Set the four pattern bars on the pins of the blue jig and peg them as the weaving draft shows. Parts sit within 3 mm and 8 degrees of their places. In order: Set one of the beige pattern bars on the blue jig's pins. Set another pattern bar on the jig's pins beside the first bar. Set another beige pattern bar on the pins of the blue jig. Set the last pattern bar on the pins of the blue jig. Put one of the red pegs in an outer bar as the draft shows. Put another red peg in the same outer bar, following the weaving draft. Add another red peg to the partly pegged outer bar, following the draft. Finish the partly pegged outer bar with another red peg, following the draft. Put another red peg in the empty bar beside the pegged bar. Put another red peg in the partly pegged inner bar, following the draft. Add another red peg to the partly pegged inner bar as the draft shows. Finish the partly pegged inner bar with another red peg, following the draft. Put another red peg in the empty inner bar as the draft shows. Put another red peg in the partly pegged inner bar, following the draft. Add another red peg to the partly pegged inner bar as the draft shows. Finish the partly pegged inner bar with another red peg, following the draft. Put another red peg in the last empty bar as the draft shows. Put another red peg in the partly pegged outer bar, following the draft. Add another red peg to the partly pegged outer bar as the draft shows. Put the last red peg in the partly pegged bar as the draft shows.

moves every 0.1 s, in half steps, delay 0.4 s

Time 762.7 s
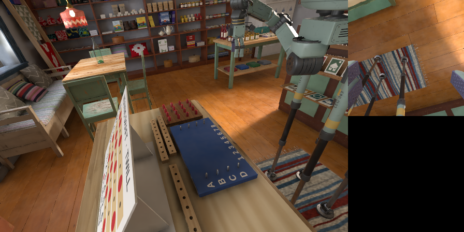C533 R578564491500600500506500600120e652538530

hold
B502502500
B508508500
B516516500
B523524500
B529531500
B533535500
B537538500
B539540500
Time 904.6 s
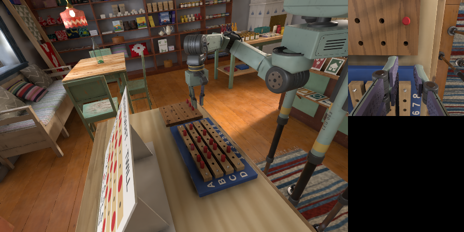C533 R515594419501600499596500528022e568548489

R498542504
R500532500
R499518498
hold
hold
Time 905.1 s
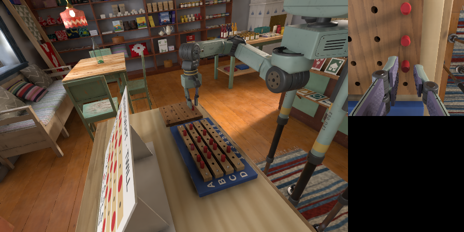C533 R512604433501600500596500528022e577554494

hold
R502500499500500500477
hold
hold
hold
hold
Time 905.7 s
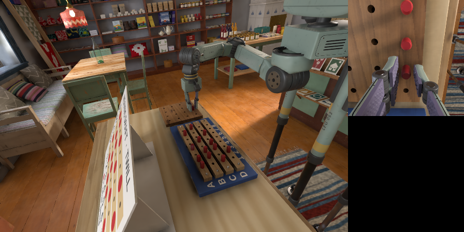C533 R511607433500600500596500528022e577556495

hold
hold
hold
R500492500
R498480501
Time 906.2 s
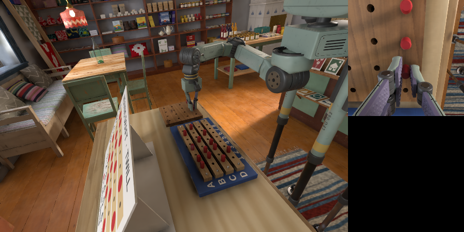C533 R512607433500600500596500528011e577556495

R498464501
R500450500
R505444489
R508448473
R515460447
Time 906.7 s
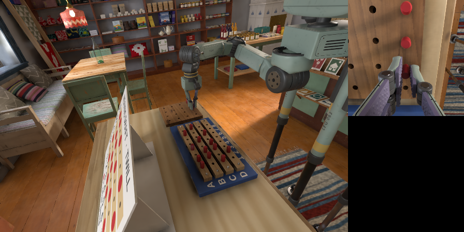C533 R511605433500600500596500528010e577555494

R523476419
R527490404
R529496400
R530500398
R530500398
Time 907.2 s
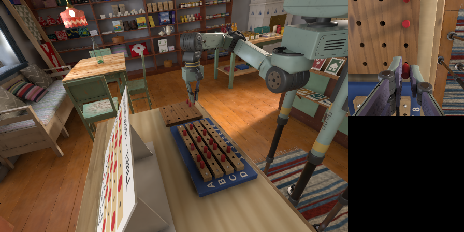C533 R513593427500600500596500528010e574548492

R528500399
R527500402e431486445
R529502400e421502437
R529502400498500501500e426500430
R528508406e425512425
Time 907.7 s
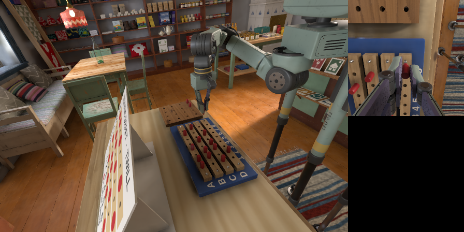C533 R521591398500600501596500528010e559539482

R525516415e433514427
R518524434e453510445
R510526464
R502520489
R500512500
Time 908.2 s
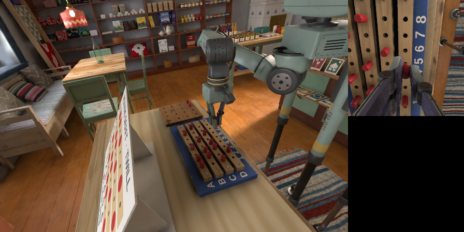C533 R528592375500600501596500528010e539538464

hold
hold
R500498500
hold
R500500500
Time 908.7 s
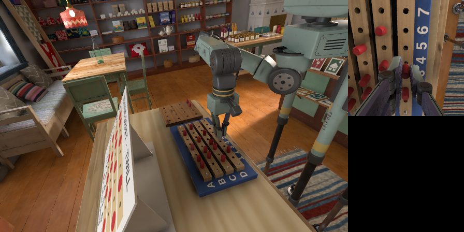C533 R531597365500600500596500528010e533540456

R500504500
R500510500
R500516500
R500520500
R500520500
R500524500
R500526500
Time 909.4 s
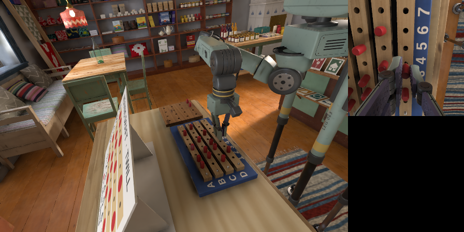C533 R531598365500600500596500528010e532540456

R500526500
R500520500
hold
hold
R500510500501500497510
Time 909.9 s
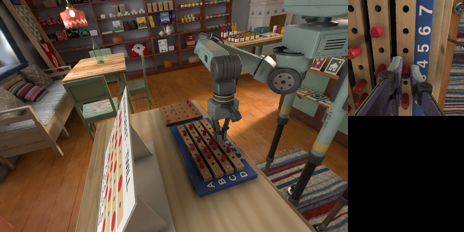C533 R531602365499600500596501528010e532542456

R500502500501500497512
R500500500
hold
hold
R500496500
